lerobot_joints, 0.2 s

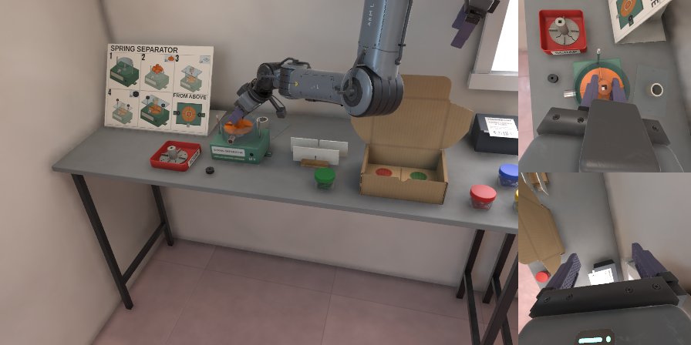R joints -10 12 -38 141 5 -106 150, 304 -57 335, 28 19 -94, 89 -43 17, 94. L joints -18 6 24 97 14 -45 21, 366 561 125, 42 52 -74, 78 -63 0, 24. Torso joints 620. Base. Camera -763 559 697, 82 -4 -57, -9 -99 -7
{"right_j1.pos": -10.2, "right_j2.pos": 11.7, "right_j3.pos": -37.7, "right_j4.pos": 140.6, "right_j5.pos": 4.7, "right_j6.pos": -105.6, "right_j7.pos": 149.6, "right_grip.pos": 100, "left_j1.pos": -18.1, "left_j2.pos": 6.0, "left_j3.pos": 23.5, "left_j4.pos": 96.7, "left_j5.pos": 13.8, "left_j6.pos": -45.4, "left_j7.pos": 21.1, "left_grip.pos": 26, "t1.pos": 619.9, "forward.pos": 0.0, "left.pos": 0.0, "turn_left.pos": 0.0}

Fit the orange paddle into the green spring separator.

{"right_j1.pos": -10.2, "right_j2.pos": 11.7, "right_j3.pos": -37.7, "right_j4.pos": 140.6, "right_j5.pos": 4.7, "right_j6.pos": -105.6, "right_j7.pos": 149.7, "right_grip.pos": 100, "left_j1.pos": -17.8, "left_j2.pos": 6.0, "left_j3.pos": 23.4, "left_j4.pos": 95.5, "left_j5.pos": 13.8, "left_j6.pos": -44.5, "left_j7.pos": 21.2, "left_grip.pos": 16, "t1.pos": 620.0, "forward.pos": 0.0, "left.pos": 0.1, "turn_left.pos": 0.0}
